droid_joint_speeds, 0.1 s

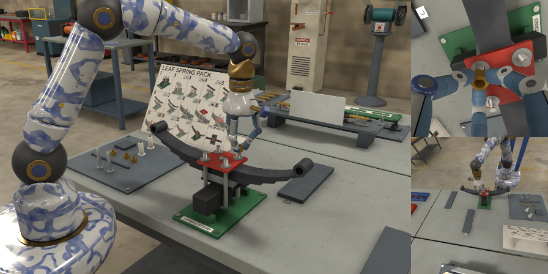R joints 33 23 0 88 0 69 -165, 463 -257 1049, -1 0 -100, -67 74 1, 13, tips 0 -15 146, 13 8 146, -12 7 146. Torso joints 528. Base. Camera -306 -750 1441, 73 57 -38, 61 -79 -2

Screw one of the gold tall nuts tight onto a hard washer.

[0.01, 0.05, 0.01, 0.06, 0.00, -0.09, -0.02, 1.00, 0.000, 0.000, 0.000, 0.000, 0.000, 0.000, 0.000, 0.000, 0.000, 0.000, 0.000, 0.000, 0.00]
